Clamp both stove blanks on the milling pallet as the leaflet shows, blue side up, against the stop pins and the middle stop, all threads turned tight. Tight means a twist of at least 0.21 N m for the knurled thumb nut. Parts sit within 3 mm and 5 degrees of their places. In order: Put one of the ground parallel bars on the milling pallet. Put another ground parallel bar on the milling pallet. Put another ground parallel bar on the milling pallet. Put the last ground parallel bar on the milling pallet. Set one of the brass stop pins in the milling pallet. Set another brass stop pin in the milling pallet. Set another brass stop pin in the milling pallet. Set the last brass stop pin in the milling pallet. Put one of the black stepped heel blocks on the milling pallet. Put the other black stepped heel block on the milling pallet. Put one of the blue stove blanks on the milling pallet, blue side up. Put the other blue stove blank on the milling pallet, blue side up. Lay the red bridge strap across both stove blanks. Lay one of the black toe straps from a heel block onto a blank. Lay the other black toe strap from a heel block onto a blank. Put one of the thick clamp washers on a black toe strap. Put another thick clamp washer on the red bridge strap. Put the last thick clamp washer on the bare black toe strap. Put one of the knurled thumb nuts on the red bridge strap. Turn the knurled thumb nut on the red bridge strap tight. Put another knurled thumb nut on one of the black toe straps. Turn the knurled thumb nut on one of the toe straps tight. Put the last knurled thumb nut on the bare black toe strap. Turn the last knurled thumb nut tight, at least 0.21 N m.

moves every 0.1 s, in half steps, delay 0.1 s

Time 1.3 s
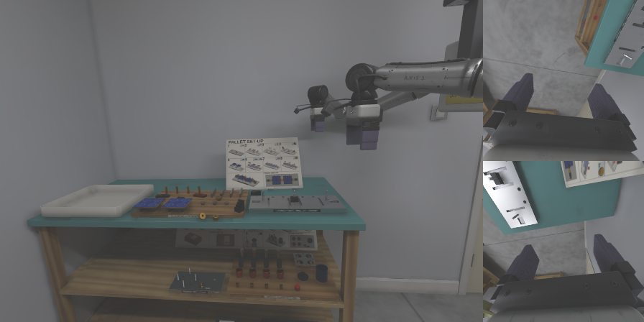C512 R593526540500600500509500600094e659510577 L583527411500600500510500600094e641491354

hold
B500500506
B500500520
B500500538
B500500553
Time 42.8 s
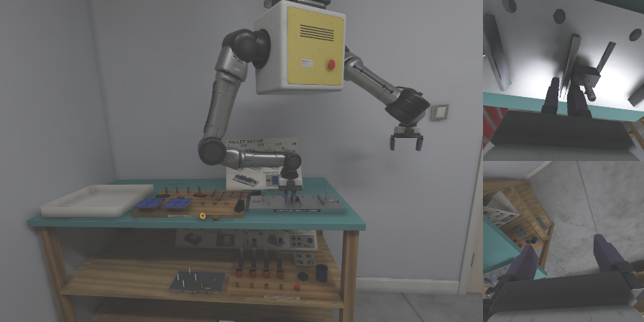C512 R694552523500600500593500464094e645501458 L547595481500600500600500491017e469532461

L468428515e463486504
L433442527e436474505
L401466540500500500506e412460509
L385488546e403450507
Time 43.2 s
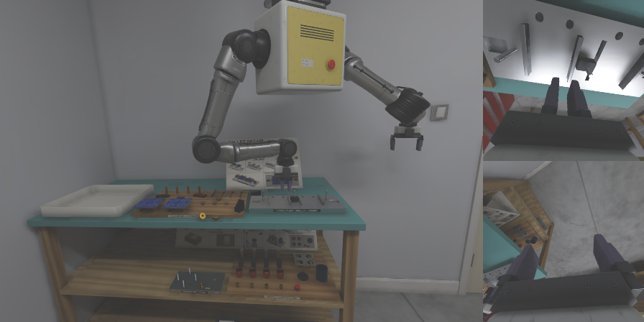C512 R695552523500600500593500464094e645501458 L541582484500600500600500491017e462529462

L384502547e408442504
L383506549e415438501
L383506549e421436500
L381506548e427436497
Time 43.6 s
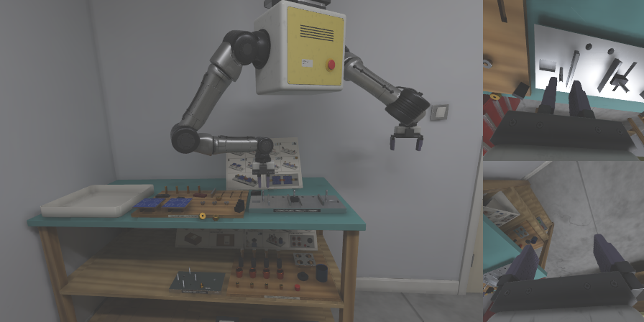C512 R694552523500600500593500464094e645501457 L518581493500600500600500491023e443518463

L381506548e435436497
L382506546e443436495
L384504547e450440495
L384506547e456444497
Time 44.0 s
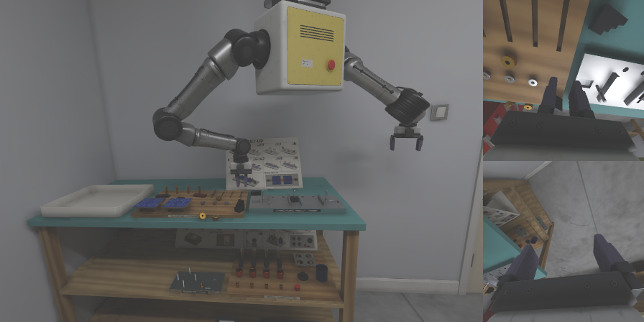C512 R694552523500600500593500464094e645501457 L493582503500600500600500491023e429505463

L384506547
L387504547
L398514540
L421532531
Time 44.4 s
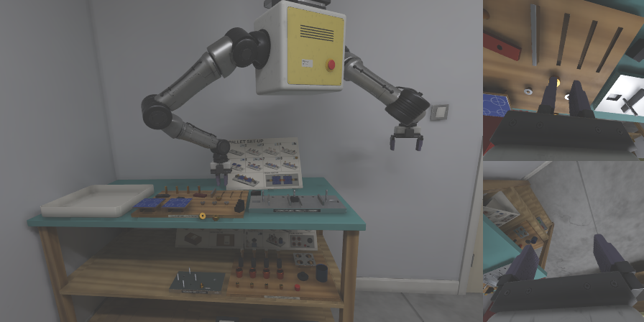C512 R694552523500600500593500464094e645501457 L470583513500600500600499491023e421494462

L453542519
L481542511
L496532502
hold
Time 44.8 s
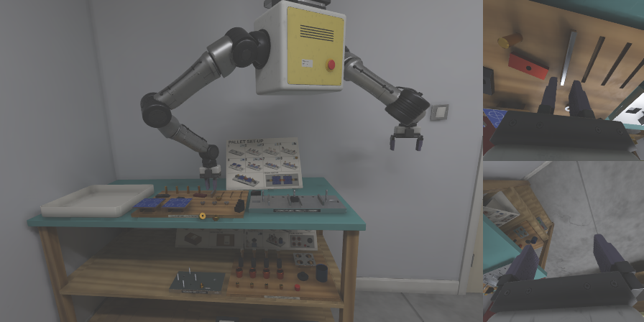C512 R694552523500600500593500464094e645501457 L458590518501600500600499491023e421494464

hold
L500500500
hold
hold
hold
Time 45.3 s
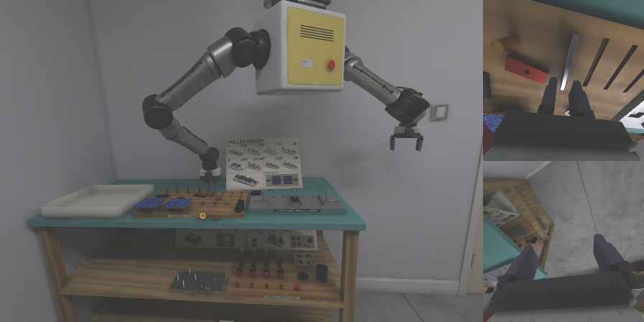C512 R694552523500600500593500464094e645501457 L458592518500600500600500491023e422495465

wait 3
L500510500500502500500
L501522503500504500500
L502528501
L500524500501502503476
L500516500
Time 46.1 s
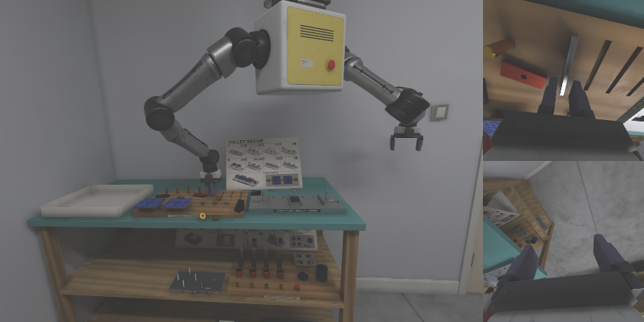C512 R694552523500600500593500464094e645501457 L458596518500600500599500489023e423497466

L499510502500500500500
hold
hold
hold
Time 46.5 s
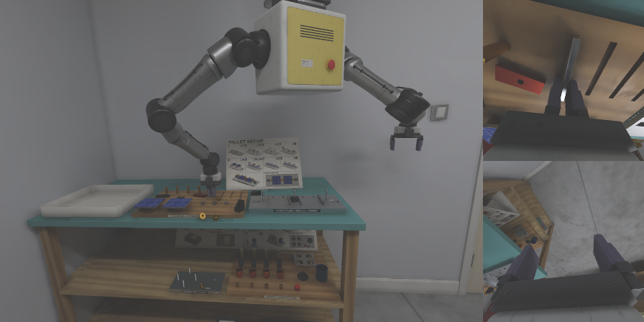C512 R694552523500600500593500464094e645501457 L458598518500600500599500489008e424499466

hold
hold
L500478500
L503456499e483474493
L511426498e475462488
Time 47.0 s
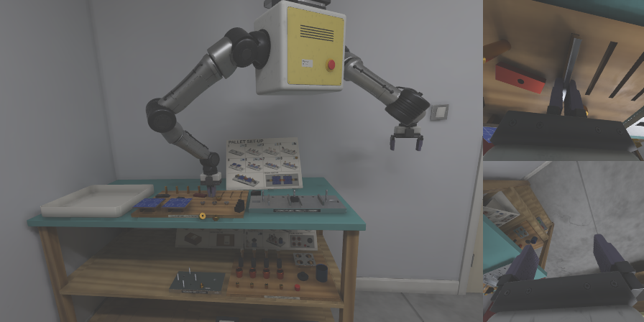C512 R694552523500600500593500464094e645501457 L458597518500600500599500489007e424498466

L526410491e476460482
L560422475e490482483
L597452464
L624478456
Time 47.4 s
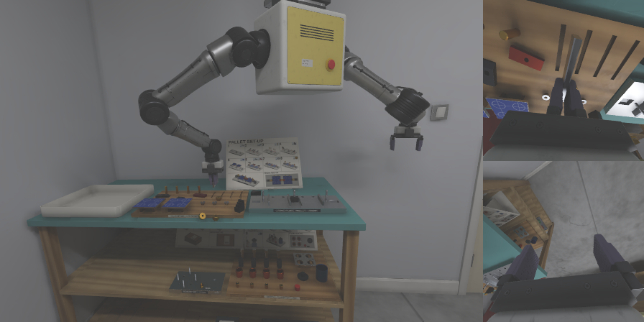C512 R694552523500600500593500464094e645501458 L464581516499600500599501489007e420491463

L628490453
L625494454
L625496454
L626494452e560568514
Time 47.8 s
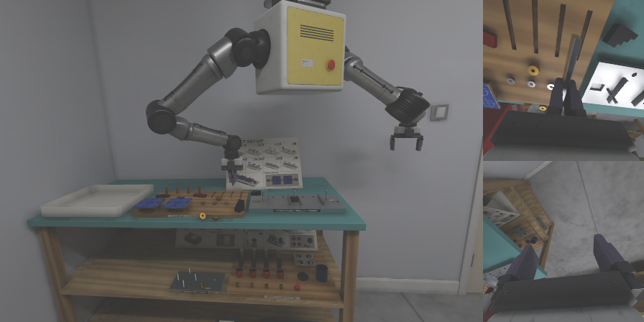C512 R694552523500600500593500464094e645501457 L489578506500600500599500489007e426502463

L626496452e569570515
L627494455500498500500e579572515
L628494453e590572510
L628494453e598568505
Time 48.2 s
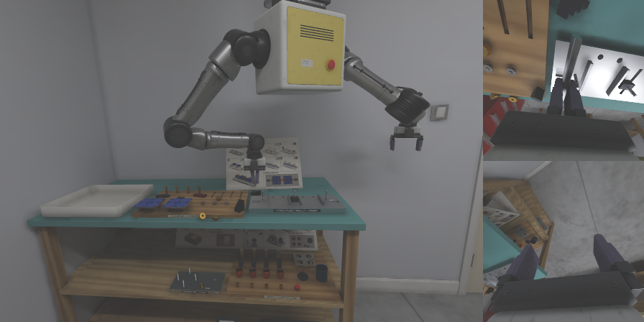C512 R694552523500600500593500464094e645501457 L515577497499600500599501490007e441516466

L625496454e601562500
L625496454501500498500e608558498
L621498456e608548493
L603514461e595536491
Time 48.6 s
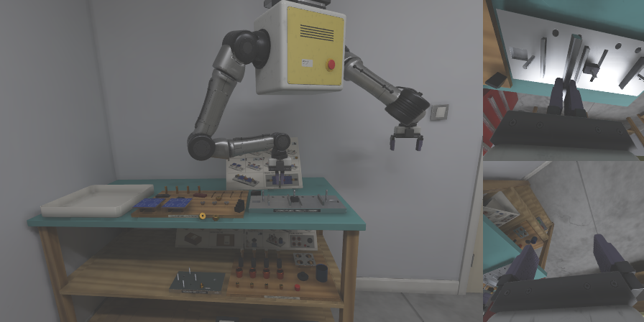C512 R694552523500600500593500464094e645501457 L541576487500600500600500490007e462529466

L582534468e576524491
L547556481e545514494
L523566491e524506497
L504562498e510502499
